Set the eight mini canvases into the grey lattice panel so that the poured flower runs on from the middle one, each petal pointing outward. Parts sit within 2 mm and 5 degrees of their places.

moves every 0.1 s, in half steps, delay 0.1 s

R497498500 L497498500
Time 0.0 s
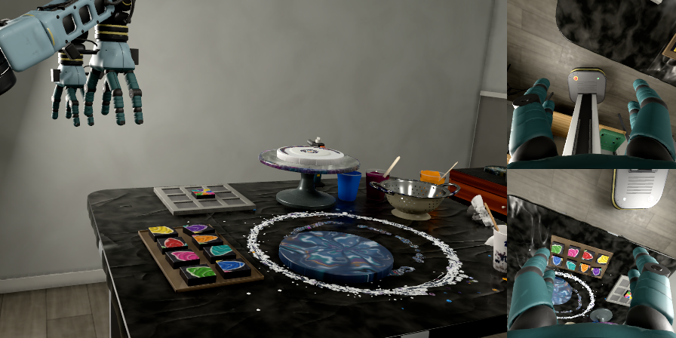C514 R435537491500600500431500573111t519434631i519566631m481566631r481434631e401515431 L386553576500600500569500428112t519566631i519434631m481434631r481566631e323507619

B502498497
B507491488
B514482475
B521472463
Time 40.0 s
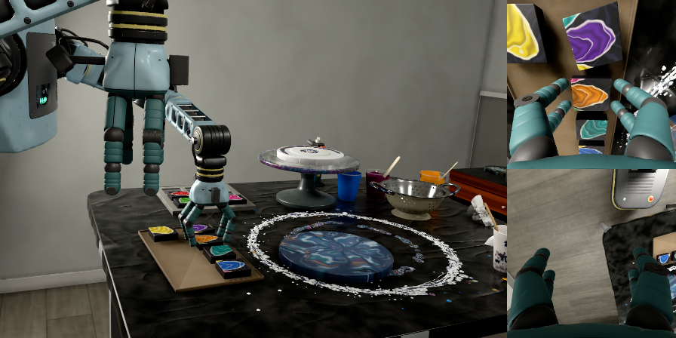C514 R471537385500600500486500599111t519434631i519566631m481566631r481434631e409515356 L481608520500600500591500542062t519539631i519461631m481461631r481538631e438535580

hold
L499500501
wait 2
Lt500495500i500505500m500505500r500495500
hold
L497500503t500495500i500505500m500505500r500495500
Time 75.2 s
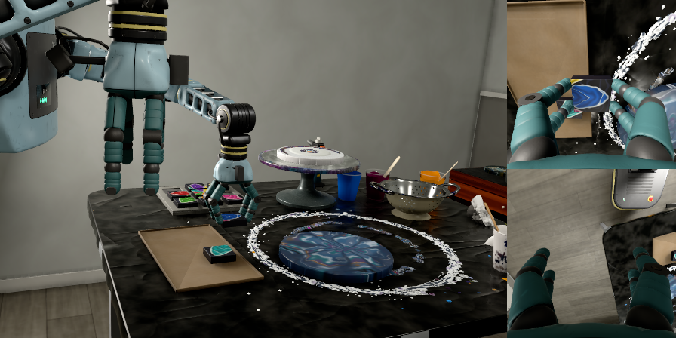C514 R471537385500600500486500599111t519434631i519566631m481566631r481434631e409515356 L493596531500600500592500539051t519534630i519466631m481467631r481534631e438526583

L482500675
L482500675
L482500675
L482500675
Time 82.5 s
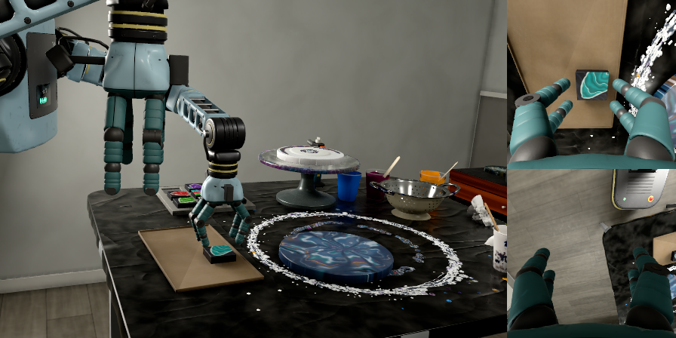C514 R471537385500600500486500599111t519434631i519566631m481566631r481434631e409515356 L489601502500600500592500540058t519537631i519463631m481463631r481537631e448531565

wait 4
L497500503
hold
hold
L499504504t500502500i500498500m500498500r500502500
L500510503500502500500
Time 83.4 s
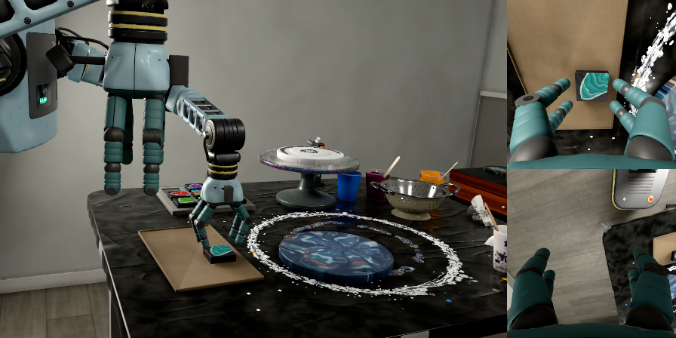C514 R471537385500600500486500599111t519434631i519566631m481566631r481434631e409515356 L489602503500600500592500540058t519537631i519463631m481463631r481537631e448531565

L500518503
L499524501
L497526500
L497526500
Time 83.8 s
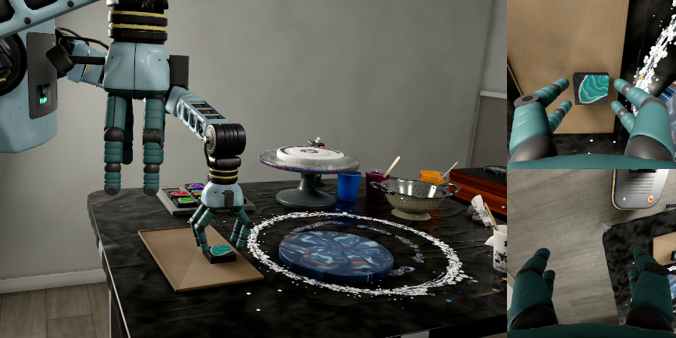C514 R471537385500600500486500599111t519434631i519566631m481566631r481434631e409515356 L489605503500600500592500539061t519539631i519461631m481462631r481538631e447532565

L497520500
L497514500
L497508503
hold
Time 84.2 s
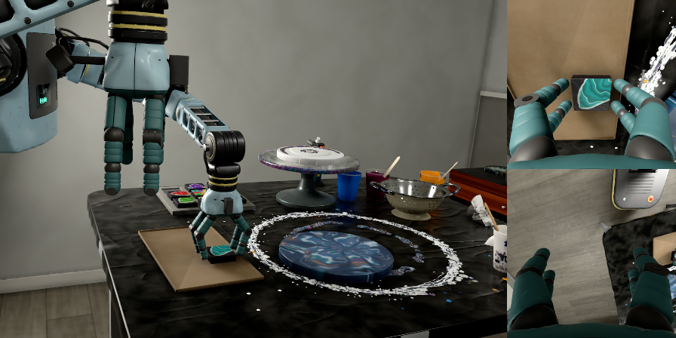C514 R471537385500600500486500599111t519434631i519566631m481566631r481434631e409515356 L489608503500600500592500539061t519539631i519461631m481462631r481538631e447534564

hold
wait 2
Lt500495500i500505500m500505500r500495500
hold
Lt500495500i500505500m500505500r500495500
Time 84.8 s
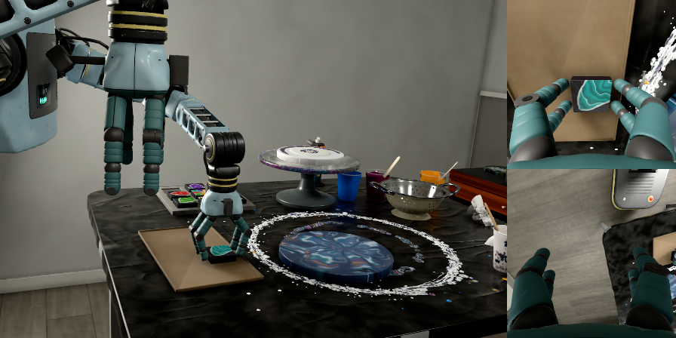C514 R471537385500600500486500599111t519434631i519566631m481566631r481434631e409515356 L489608503500600500592500539058t519537631i519463631m481463631r481537631e447534564

L499498501t500497500i500505500m500505500r500495500
Lt500489498i500517497m500517497r500483497
Lt500482496i500528493m500528493r500472493
L497494500t500482496i500528492m500528492
L497488500t500486497i500523494m500523494r500477494
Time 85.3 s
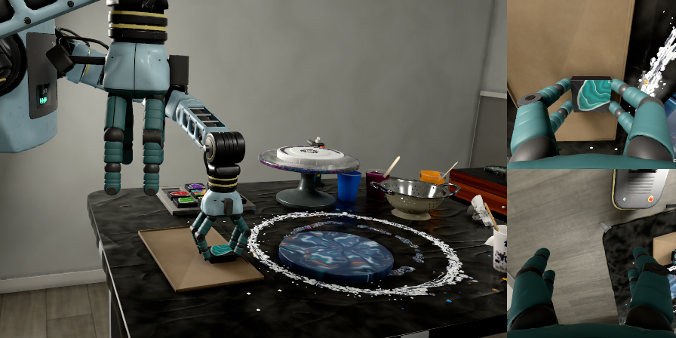C514 R471537385500600500486500599111t519434631i519566631m481566631r481434631e409515356 L489608503500600500592500539050t519533630i519466631m481467631r481533631e447534564

L497476500t500489498i500518496m500518496r500482496
L499464501t500492499i500515497m500515497r500486497
L496454507500502500500t500493499i500512498m500512498r500488498
L492450517500506500500t500494499i500511498m500511498r500489498
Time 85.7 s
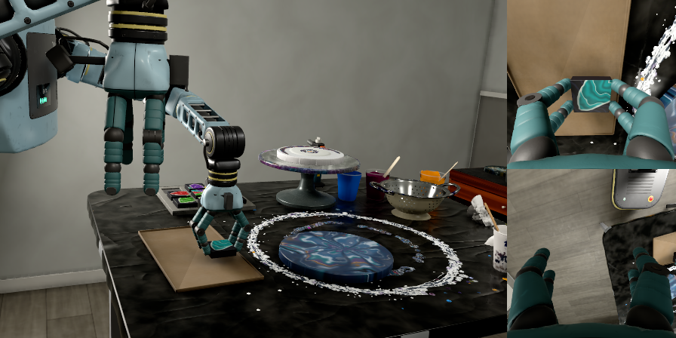C514 R471537385500600500486500599111t519434631i519566631m481566631r481434631e409515356 L489603503500600500592500539051t519533630i519466631m481466631r481533631e447532565

L483452542500516500500
L473460570500528500500i500512498m500512498
L461474606500540500500t500492499i500513498m500513498r500487498
L450486636500552500500i500514498m500514498
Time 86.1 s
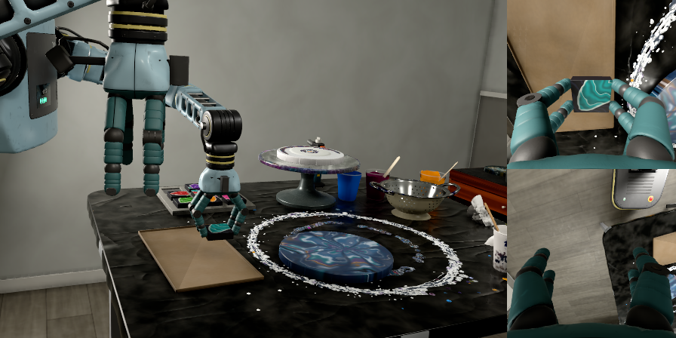C514 R471537385500600500486500599111t519434631i519566631m481566631r481434631e409515356 L486597512500600500596500527051t519533630i519466631m481466631r481534631e444528575

L441494658499560501500
L435498669500564503500
L433500672501566501500
L431500674501568501500e370466595
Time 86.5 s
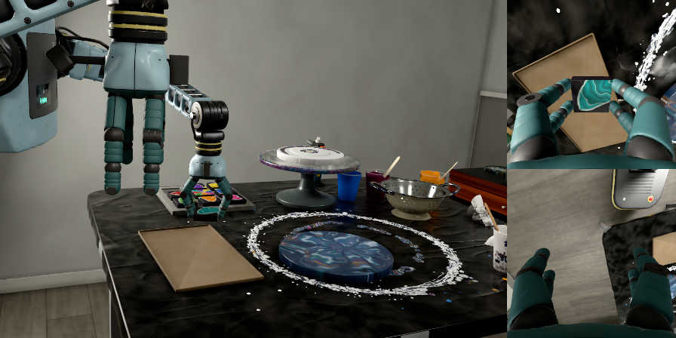C514 R471537385500600500486500599111t519434631i519566631m481566631r481434631e409515356 L476596538500600500600500493051t519533630i519466631m481466631r481534631e427524595

L433500675501568501500e364464581
L433500675501568501500
L433502675501568501500
L433500675501568501500
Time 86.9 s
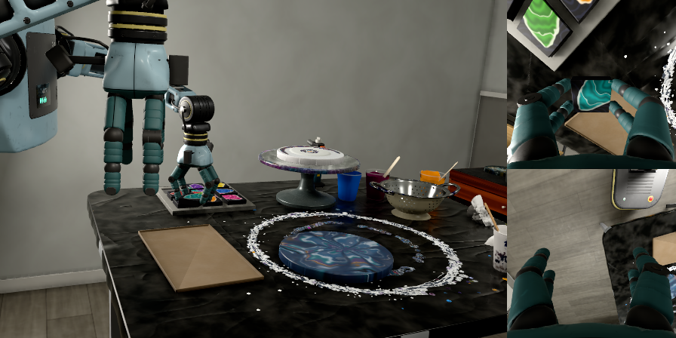C514 R471537385500600500486500599111t519434631i519566631m481566631r481434631e409515356 L466596566500600500590499456051t519533630i519466631m481466631r481534631e404519607

L433500675501568501500
L433500675501568501500
L434504671501566501500
L437508665501564501500
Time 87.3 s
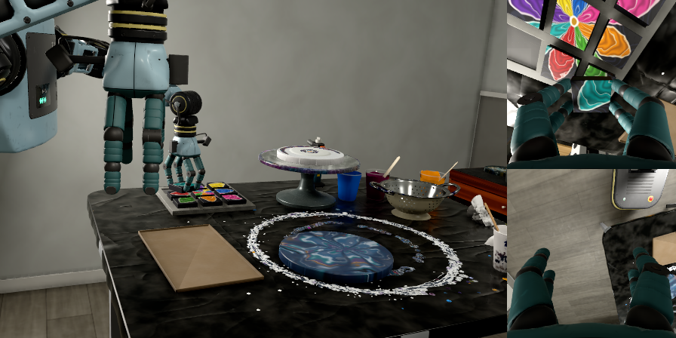C514 R471537385500600500486500599111t519434631i519566631m481566631r481434631e409515356 L455596594500600500567500426051t519533630i519466631m481466631r481534631e385515610

L444512648501558499500
L452518625501548499500
L465520590501536499500
L477522557503522500500
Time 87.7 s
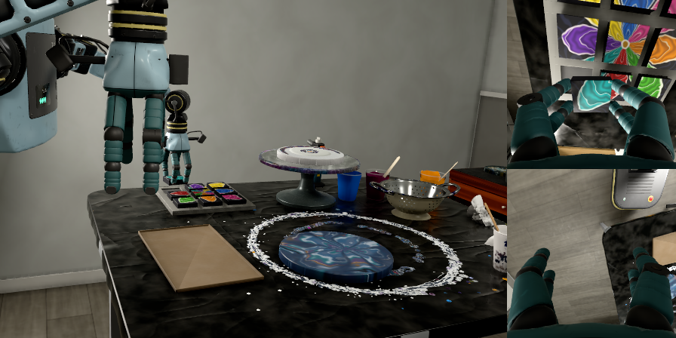C514 R471537385500600500486500599111t519434631i519566631m481566631r481434631e409515356 L447599616500600499543499410051t519533630i519466631m481466631r481534631e377513609

L487518529501512501500
L493514510
L497508503
L499504499
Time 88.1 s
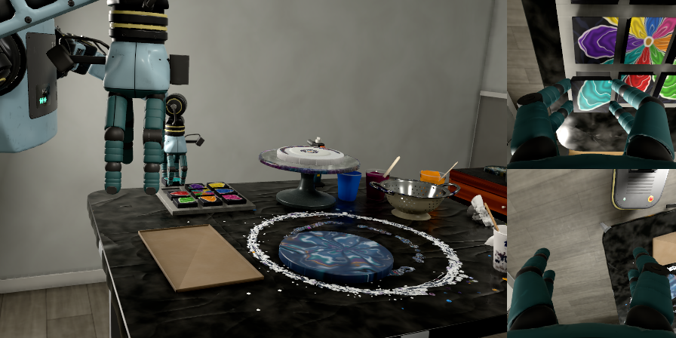C514 R471537385500600500486500599111t519434631i519566631m481566631r481434631e409515356 L446602620500600500539500408051t519533630i519466631m481466631r481534631e377513609

hold
L499500499501500499500
hold
hold
L499504499
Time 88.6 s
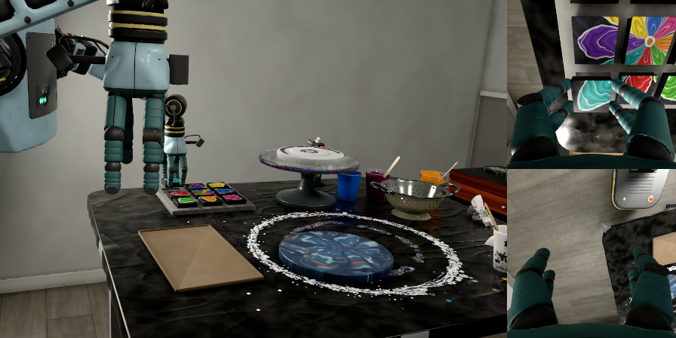C514 R471537385500600500486500599111t519434631i519566631m481566631r481434631e409515356 L446602619500600500539500408051t519533630i519466631m481466631r481534631e377513609

L500512497
L500518497
L500522497
L500520497
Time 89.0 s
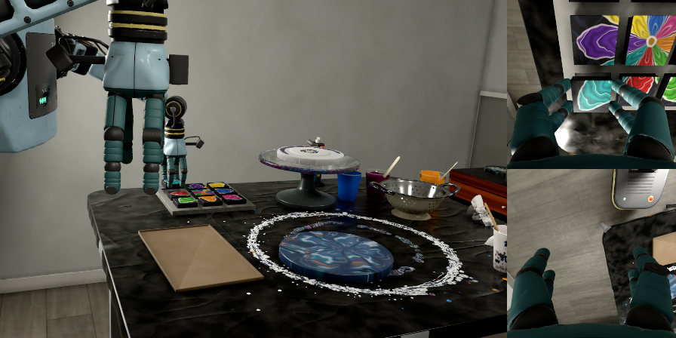C514 R471537385500600500486500599111t519434631i519566631m481566631r481434631e409515356 L446604619500600500539500408051t519533630i519466631m481466631r481534631e379514609

L499516499
L500512500
hold
hold
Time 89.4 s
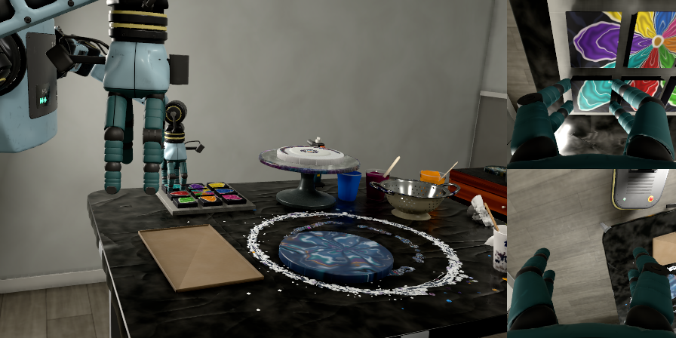C514 R471537385500600500486500599111t519434631i519566631m481566631r481434631e409515356 L446607619500600500539500408051t519533630i519466631m481466631r481534631e380515609

L497502500
Li500512498m500513498
hold
hold
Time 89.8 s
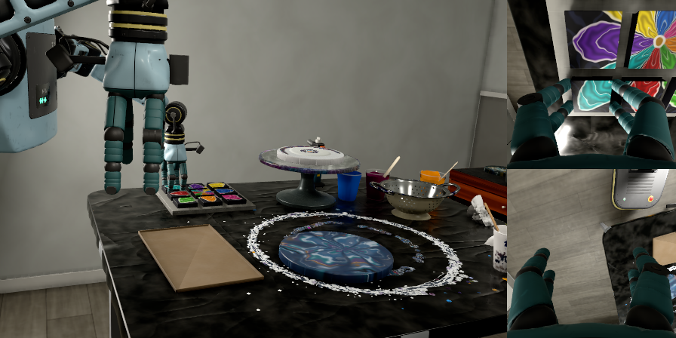C514 R471537385500600500486500599111t519434631i519566631m481566631r481434631e409515356 L446607619500600500539500408051t519533630i519466631m481466631r481534631e380515609

hold
hold
L499500499
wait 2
Lt500496500i500506499m500506499r500493499
Lt500501500i500501500m500501500r500501500
Lt500502500i500498500m500498500r500502500
Lt500503500i500497500m500497500r500503500
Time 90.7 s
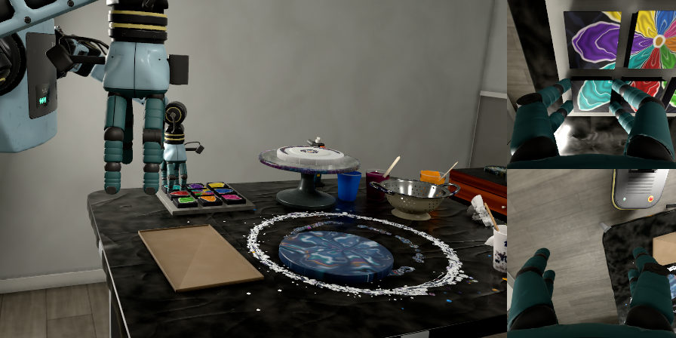C514 R471537385500600500486500599111t519434631i519566631m481566631r481434631e409515356 L446607619500600500539500408054t519535630i519465631m481465631r481535631e380515609

Li500498500m500498500
Lt500501500r500501500
L497498500
L497492500
L497480500
L500466500
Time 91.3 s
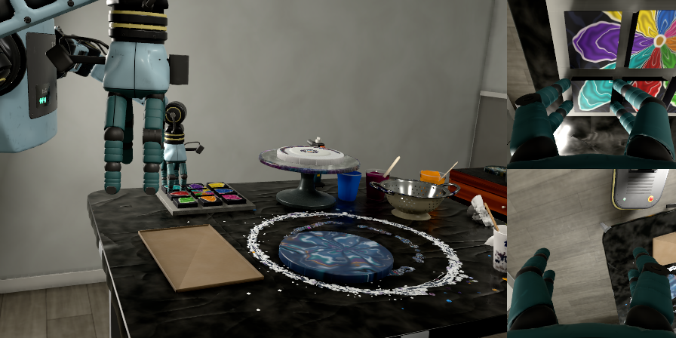C514 R471537385500600500486500599111t519434631i519566631m481566631r481434631e409515356 L446607619500600500539500408057t519537630i519463631m481464631r481537631e379514609

L500456500
L499452499m500499500
L499456499
L497464500
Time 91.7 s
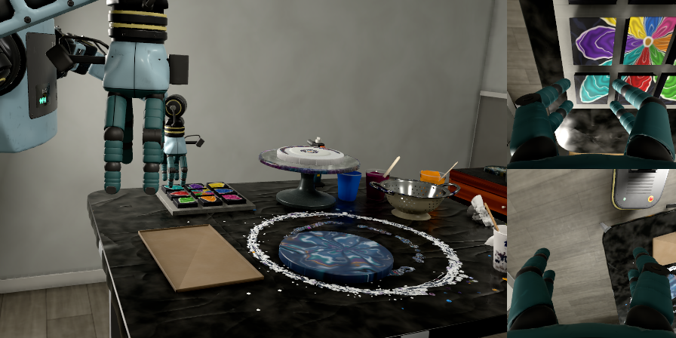C514 R471537385500600500486500599111t519434631i519566631m481566631r481434631e409515356 L446600619500600500539500408057t519537630i519463631m481463631r481537631e376513609

L500476500
hold
hold
hold
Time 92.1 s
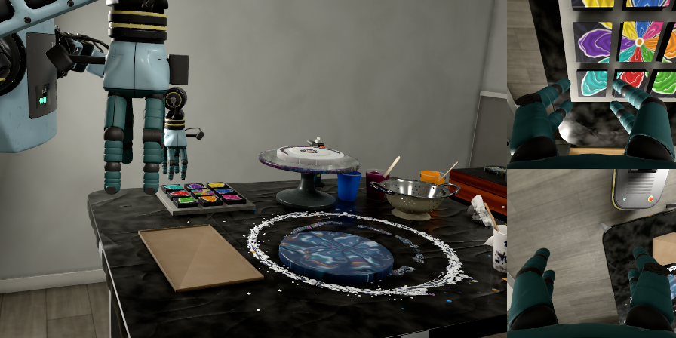C514 R471537385500600500486500599111t519434631i519566631m481566631r481434631e409515356 L446596619500600500539500408057t519537630i519463631m481463631r481537631e376512609

L499498499
hold
Lt500506500i500494500m500494500r500506500
L501494499t500518500i500482500m500483500r500518500
L507488498t500524501i500475500m500476500r500525500
L522472494t500519500m500480500
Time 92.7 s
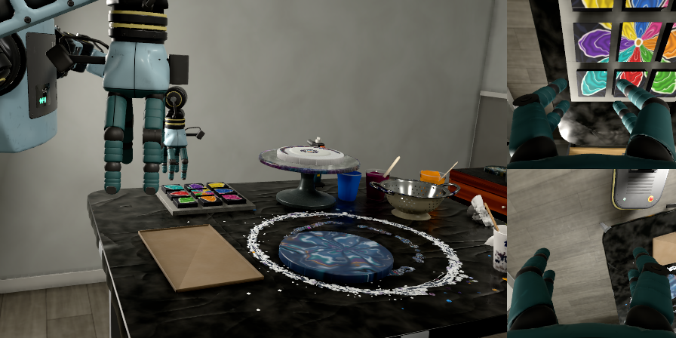C514 R471537385500600500486500599111t519434631i519566631m481566631r481434631e409515356 L446596619500600500539500408086t519552631i519450632m481450632r481550632e376512609

L539454490
L557432485
L570420483
L569418482
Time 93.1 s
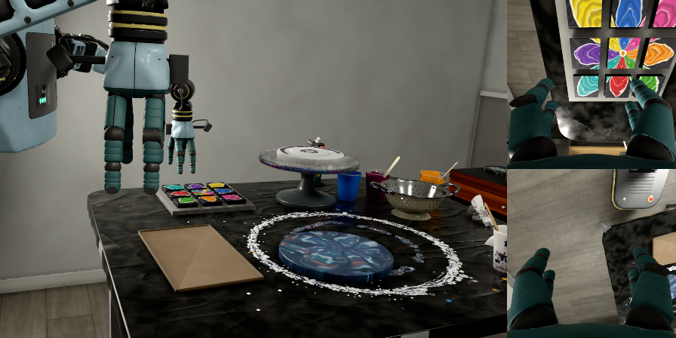C514 R471537385500600500486500599111t519434631i519566631m481566631r481434631e409515356 L454586617500600500539500408107t519561631i519438631m481438631r481562631e380513609

L560428485
L541448489
L525468493
hold
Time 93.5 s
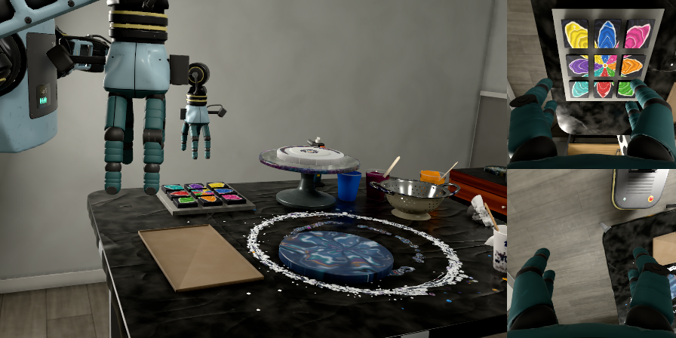C514 R471537385500600500486500599111t519434631i519566631m481566631r481434631e409515356 L463577615500600500539500408107t519562631i519438631m481438631r481562631e387513610

hold
hold
hold
hold
